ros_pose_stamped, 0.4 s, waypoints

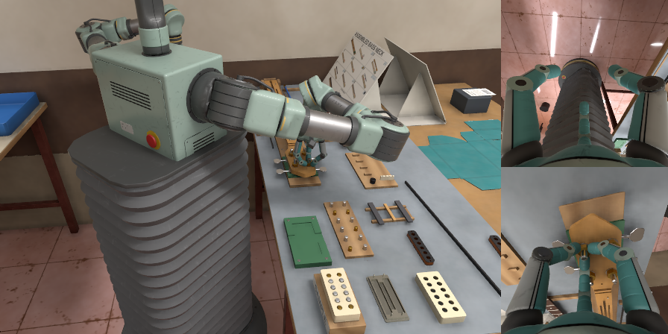R 393 -209 53, 1 0 -100, -6 100 0, 13, tips 0 -15 145, 13 7 145, -12 7 145. L 379 372 188, 0 -1 -100, 98 -18 0, 80, tips 0 48 147, 42 -24 146, -41 -24 146. Base. Camera -516 -736 709, 64 54 -55, 64 -77 -2
right_pose: {position: {x: 0.3926, y: -0.2090, z: 0.0525}, orientation: {x: -0.032, y: 0.999, z: 0.002, w: 0.003}}
right_gripper: {position: 0.0129}
right_thumb: {thumb_x: 0.0000, thumb_y: -0.0151, thumb_z: 0.1454}
right_index: {index_x: 0.0126, index_y: 0.0069, index_z: 0.1447}
right_middle: {middle_x: -0.0119, middle_y: 0.0071, middle_z: 0.1448}
left_pose: {position: {x: 0.3795, y: 0.3721, z: 0.1881}, orientation: {x: 0.767, y: 0.641, z: -0.001, w: 0.004}}
left_gripper: {position: 0.0802}
left_thumb: {thumb_x: 0.0000, thumb_y: 0.0482, thumb_z: 0.1469}
left_index: {index_x: 0.0416, index_y: -0.0242, index_z: 0.1463}
left_middle: {middle_x: -0.0413, middle_y: -0.0244, middle_z: 0.1462}
base: {forward: 0.0000, left: 0.0000, turn_left: 0.000}

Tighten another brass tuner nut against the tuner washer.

right_pose: {position: {x: 0.3932, y: -0.2088, z: 0.0522}, orientation: {x: -0.028, y: 1.000, z: 0.003, w: 0.004}}
right_gripper: {position: 0.0168}
right_thumb: {thumb_x: 0.0000, thumb_y: -0.0180, thumb_z: 0.1455}
right_index: {index_x: 0.0144, index_y: 0.0080, index_z: 0.1450}
right_middle: {middle_x: -0.0139, middle_y: 0.0086, middle_z: 0.1450}
left_pose: {position: {x: 0.3797, y: 0.3723, z: 0.1880}, orientation: {x: 0.768, y: 0.641, z: -0.001, w: 0.004}}
left_thumb: {thumb_x: 0.0000, thumb_y: 0.0481, thumb_z: 0.1470}
left_index: {index_x: 0.0418, index_y: -0.0243, index_z: 0.1463}
left_middle: {middle_x: -0.0417, middle_y: -0.0245, middle_z: 0.1461}
